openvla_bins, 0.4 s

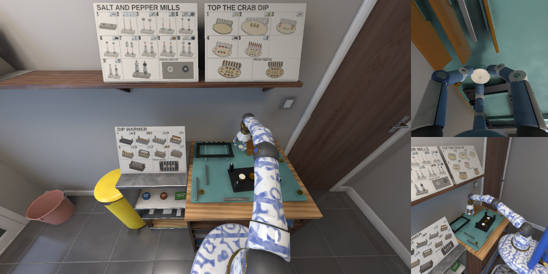R 256 67 987, 2 68 73, -76 49 -44, 32, tips 0 -22 146, 21 12 146, -22 13 146. Base. Camera 755, 0 -76 -65

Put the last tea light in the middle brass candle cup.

134 139 73 128 133 131 30 128 128 128 128 128 128 128 128 128 128 128 128
